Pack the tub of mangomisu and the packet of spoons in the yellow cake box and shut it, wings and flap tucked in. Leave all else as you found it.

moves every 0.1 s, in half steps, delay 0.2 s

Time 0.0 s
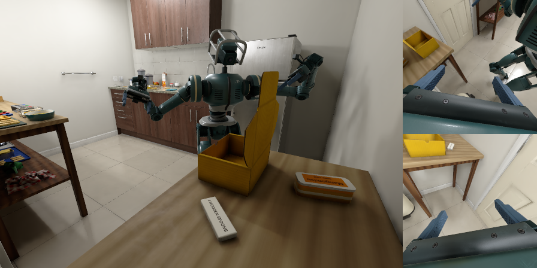C519 R423546467516554417421458457110e422574560 L611524496423561481502532595110e674538561

hold
R500488500
R500470500
R500444500
R500418500
R500406500
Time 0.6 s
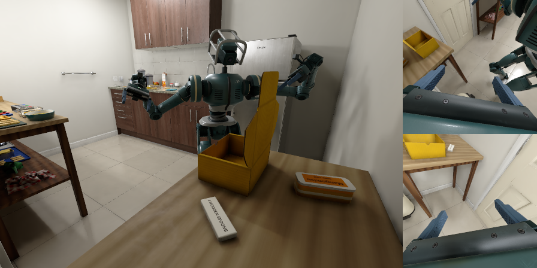C519 R423541467516554418421458456110e421572559 L611524496423561481502532595110e674538561

R499404498
R499418498
R502440499
R500466500
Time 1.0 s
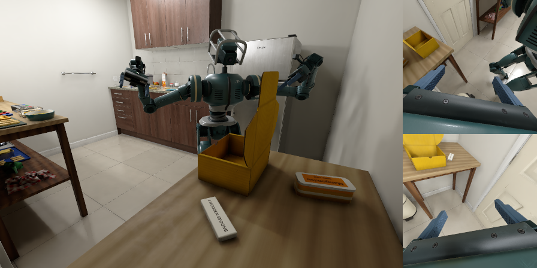C519 R423524467516554418421458456110e414558552 L611524496423561481502532595110e674538561

R500486500
hold
hold
hold
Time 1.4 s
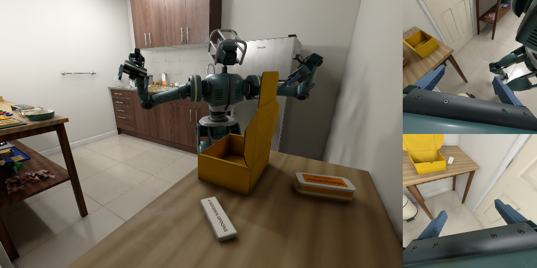C519 R423515467516554418421458456110e412551549 L611524496423561481502532595110e674538561

B500499501
B500497503
B500496505
B500494507
B500492509
B500490511
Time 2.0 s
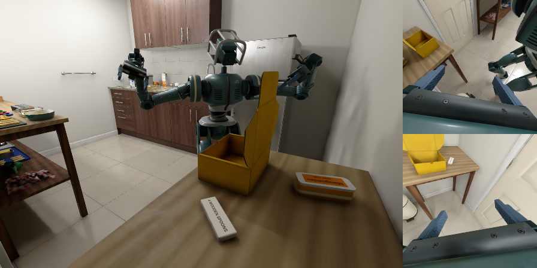C519 R423515466517554418421457456110e412551548 L611524497423561480501532595110e674538562

B500489513
B499487515
B499486517
B500484518
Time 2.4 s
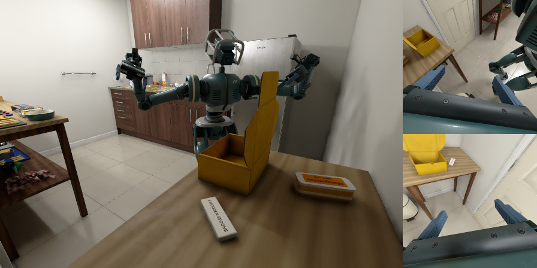C519 R423515461520554418423457453110e409551543 L610524498424561477497532595110e670538566

B500482520
B500480522
B500479524
B500478526
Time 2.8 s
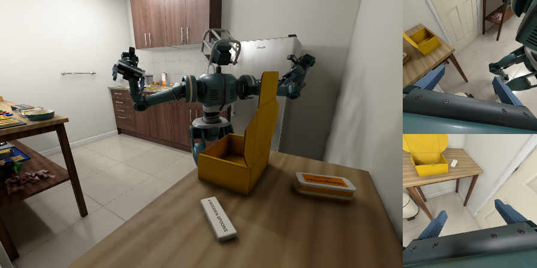C519 R423516453524554420425457449110e405551535 L607525501425561473492532595110e664538572

B500477527
B500475529
B500473530
B500472532
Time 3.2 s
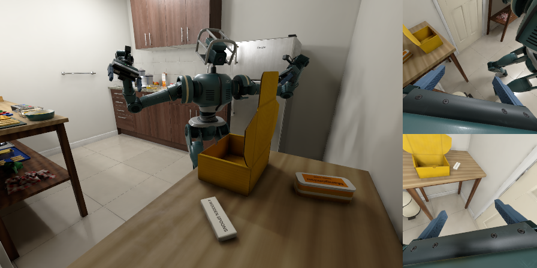C519 R424515444530554421429457444110e399551523 L604524504427561468485532594110e655538579

B500471533
B500470535
B500469536
B500468537
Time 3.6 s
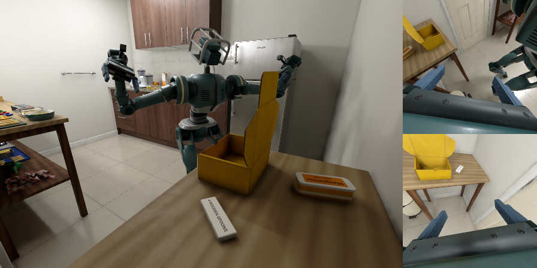C519 R426515431537554425435457437110e394551508 L600524509431561461477532592110e644538588

B500466538
B500465540
B500464541
B500464542
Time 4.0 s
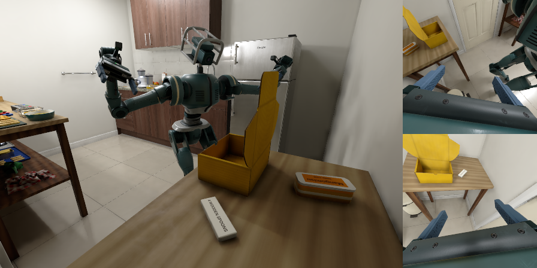C519 R431515415546554430443457429110e389551489 L593524513436561453465532588110e629538596

B500463542
B501462544
B501461545
B501461545
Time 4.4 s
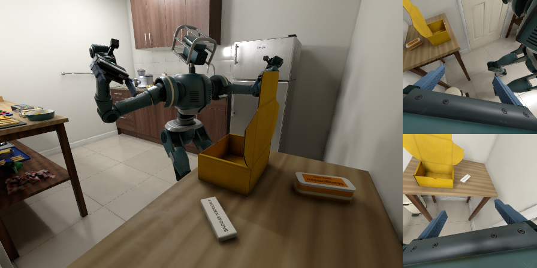C519 R437515399555554436453457423110e387551468 L586524517442561445454532583110e611538604

B500460545
B500460546
B500459547
B501459547
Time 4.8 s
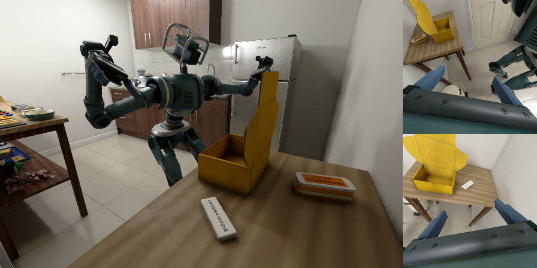C519 R446515385562554443462457418110e387551444 L579524520449561439445532577110e591538610

B501459547
B501459548
B500458548
B500458548
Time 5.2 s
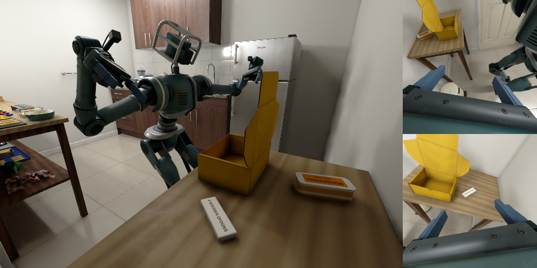C519 R459516368570554454476458413110e391551420 L569524522460561431433532567110e569538613

B500458547
B501459547
B501459548
B501459547
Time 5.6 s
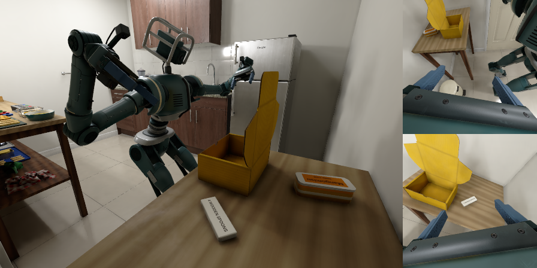C519 R471515356575554463487458410110e398551397 L561524523469561427425532558110e547538613

B500459547
B500460546
B500460546
B501461545
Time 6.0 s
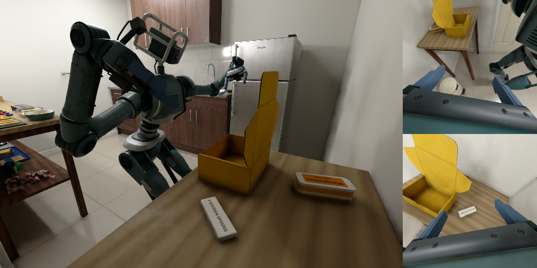C519 R487516344580554474500458409110e409551375 L552524523479561423418532547110e526538609

B501461544
B500462543
B500463542
B500464542
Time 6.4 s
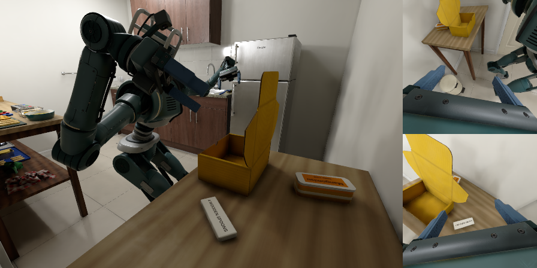C519 R505516334583554487513458410110e422551355 L542524521491561421412532534110e505538604

B501465541
B500465540
B500466538
B500468537
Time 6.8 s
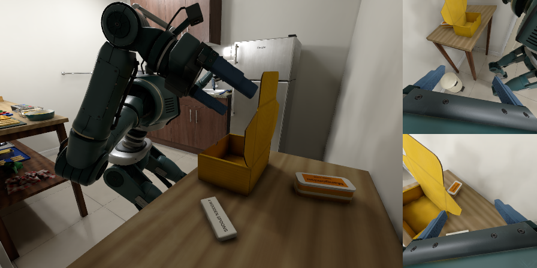C519 R519515329584554496523457412110e436551339 L536524519500561420408532524110e488538596

B500469536
B500470535
B500471533
B500472532
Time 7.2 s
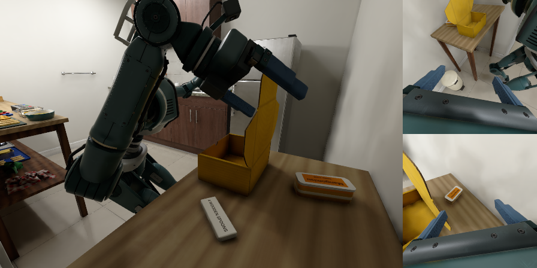C519 R536515325584554506534457416110e450551326 L528524515510561421406532512110e473538587

B500473530
B500475529
B500477527
B500478525
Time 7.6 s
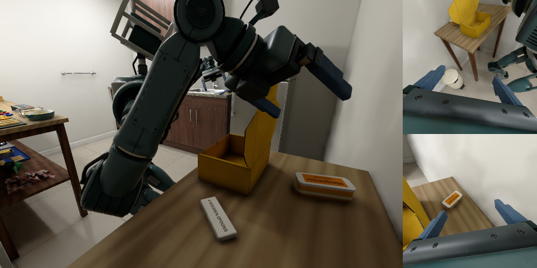C519 R548515324583554514542458420110e464551316 L523524512517561422405532504110e461538578

B500479523
B500481522
B500483521
B500484519
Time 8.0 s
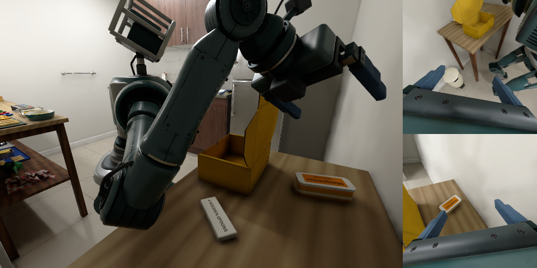C519 R558516323581554520548458423110e475551309 L519524509523561424405532497110e452538570

B499485516
B499487514
B500489512
B500491511
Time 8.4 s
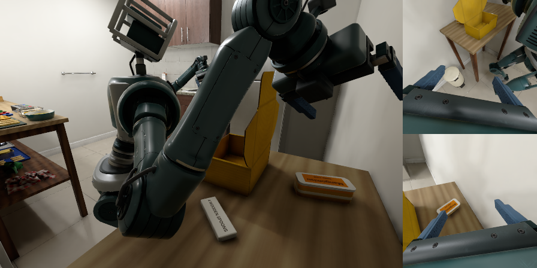C519 R565516323580554524551458425110e484551304 L517524507527561425405532492110e446538563

B500493509
B500494507
B500496505
hold
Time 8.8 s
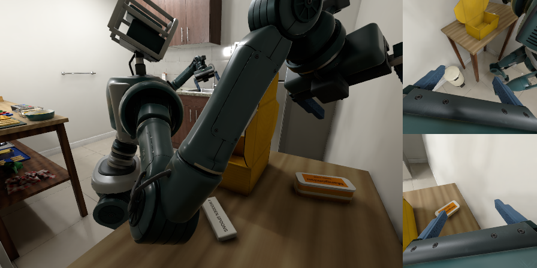C519 R570515324579554527554458427110e489551302 L515524506529561426406532489110e442538560

hold
hold
hold
R505512509505506509480
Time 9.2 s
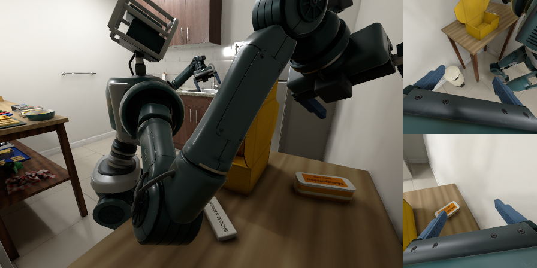C519 R571515324579554528554457428110e491551301 L515524506530561426406532488110e441538559

R509522519509510519500
R513530524510514523500
R513532524511516525500
R511534525511518528500
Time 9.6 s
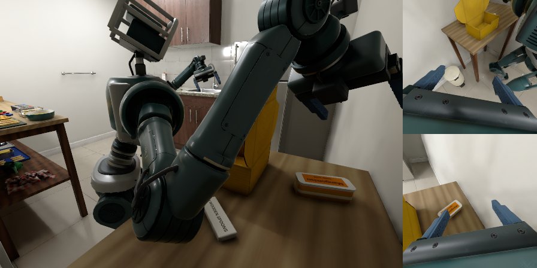C519 R572519327575560526554465423093e491549301 L515524506530561426406532488110e441538559

R511532525511518528500
R512534526509518526500
R511534525508518525500
R511532525508520525500
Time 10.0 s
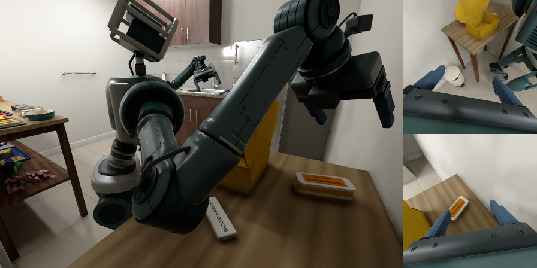C519 R574526332565573522549482415090e492543300 L515524506530561426406532488110e441538559

R511532525508522525500
R511532525507522526500
R511532525505522524500
R511530525505522524500
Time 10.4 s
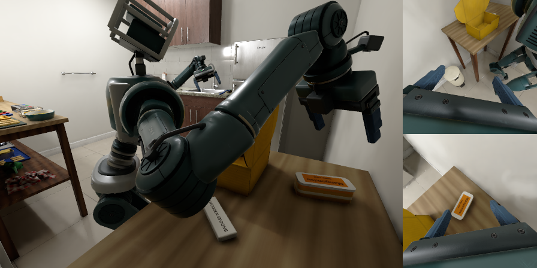C519 R577533338553583517537495407090e495535300 L515524506530561426406532488110e441538559

R510532523504522523500
R510532523504522523500
R510532523503524524500
R508532522501524523500
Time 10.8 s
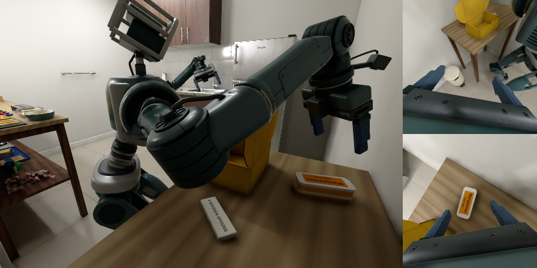C519 R579540343540591512521504402090e499525302 L515524506530561426406532488110e441538559

R507532520500524521500
R507534518500526521500
R506534516498526523500
R505534515498526523500e534474526
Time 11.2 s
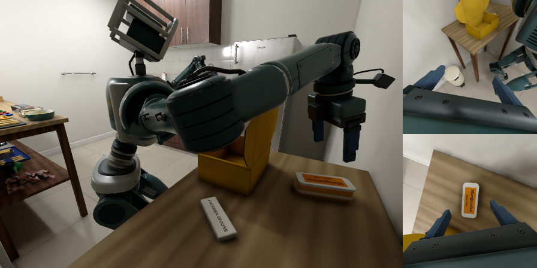C519 R581547348525597507502506400090e504515306 L515524506530561426406532488110e441538559

R502536511497526521500e534482526
R501534507496524520500
R500528503496518517500
R498516501498510510500
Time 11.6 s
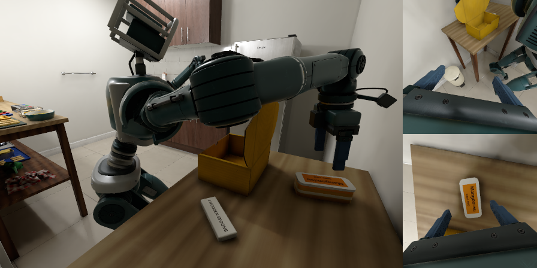C519 R582555350509600501481503402090e511509312 L515525506530561426406532488110e441538559

hold
R500500500
hold
R500502500500500500494
R502516499
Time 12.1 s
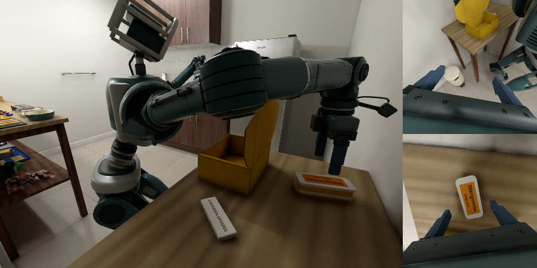C519 R581558351503600499475500403090e514508315 L515524506530561426406532488110e441538559

R502534496
R503550495
R503558495500500500485
R503552497
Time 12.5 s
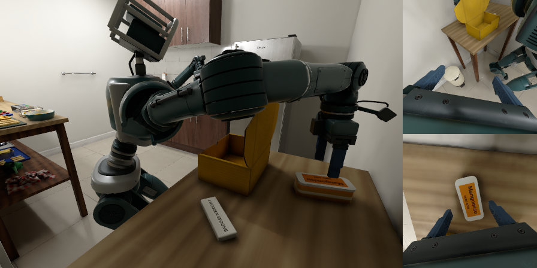C519 R582561350503600499475500403084e514509314 L515524506530561426406532488110e441538559

R502540499
R502530499
R500524500
R500512500
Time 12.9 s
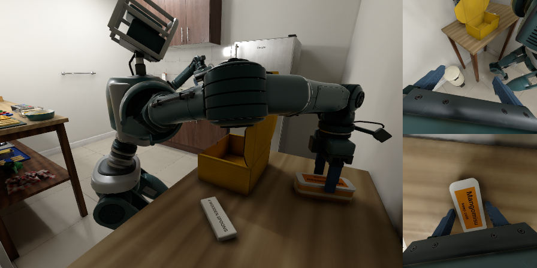C519 R582571350503600499475500403069e515511314 L515524506530561426406532488110e441538559

R500504500
hold
R500500500500500500485
hold
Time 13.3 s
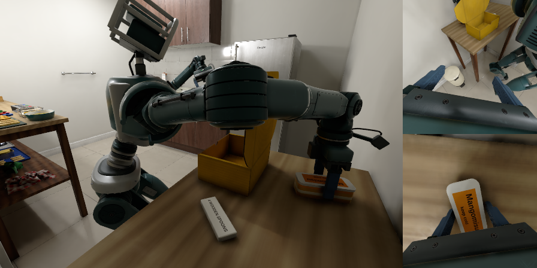C519 R583575350503600499475500403069e515512314 L515524506530561426406532488110e441538559

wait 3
R500500500500500500496
hold
hold
R497480500500494500500
R494456502500488500500e493498495
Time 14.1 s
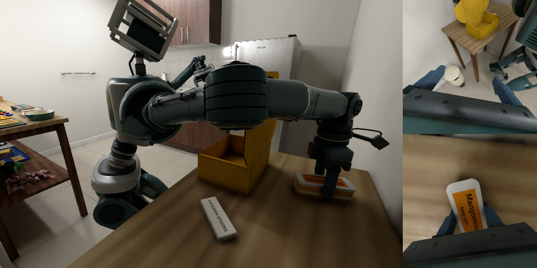C519 R583575350503600499475500403057e515512314 L515524506530561426406532488110e441538559

R492432507500484500500
R490420506500482500500
R490420506500482500500
R490430506500484500500
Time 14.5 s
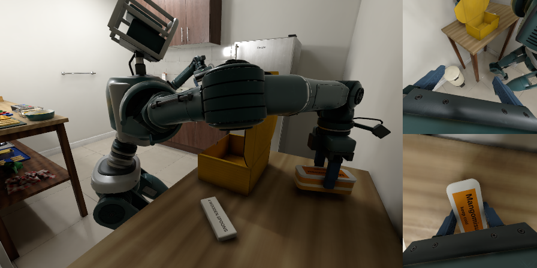C519 R581567350503600499482500402057e514511313 L515524506530561426406532488110e441538559

R490430506500484500500
R488424505500484500500
R488426505500484500500e498482507
R488432508501486502500
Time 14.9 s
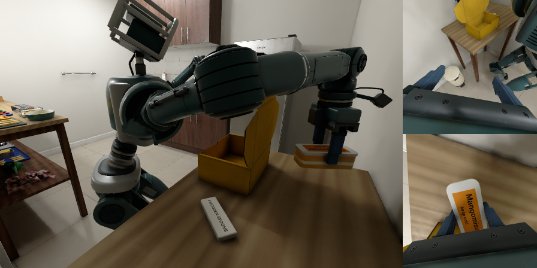C519 R579551351503600500495500400057e513506314 L515524506530561426406532488110e441538559

R487428506501486502500
R485422507500486500500
R484426509500486500500
R484432509498486501500e487454519
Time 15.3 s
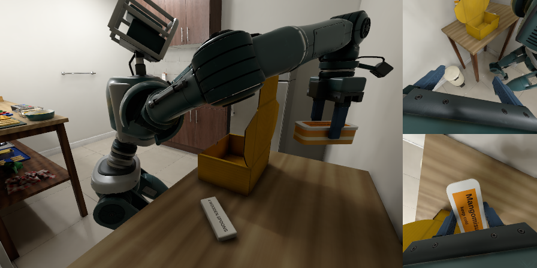C519 R576536352503600501506500400057e512502316 L515524506530561426406532488110e442538559

R482430510498486501500e481442524
R479422510500484500500e477440528
R478428511500486500500e474444528
R476436513500486500500e474448528
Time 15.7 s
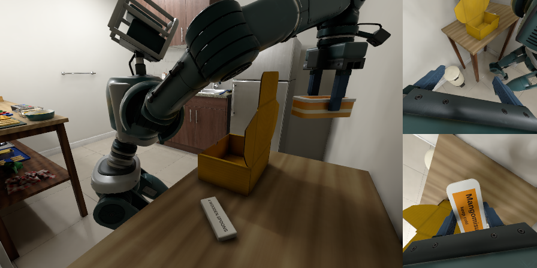C519 R573520354503600500517500401057e510492320 L515524506530561426406532488110e441538559

R473436515500486500500e475454527
R468434518500484500500e480466523
R465440520500484500500
R462446523500484500500
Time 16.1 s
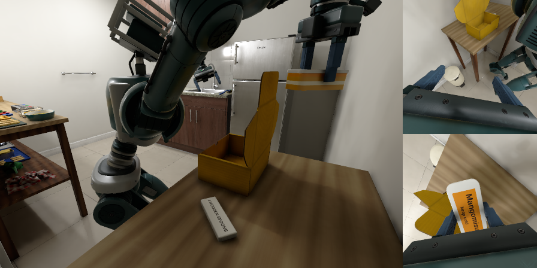C519 R567506357503600501527500404057e504481326 L515524506530561426406532488110e441538559

R457456524500484500500
R453462528500484500500e470476508
R447472530500482500500e463476506
R441480536500482500500e462482502
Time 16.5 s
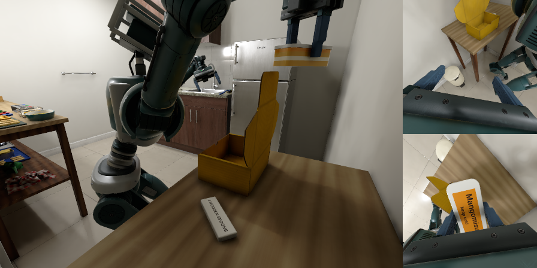C519 R559494361503600501539500408057e500476328 L515524506530561426406532488110e442538559

R442494534501482502500e469492495
R448504532501482502500e477500488
R451516529500482500500
R453528528500482500500
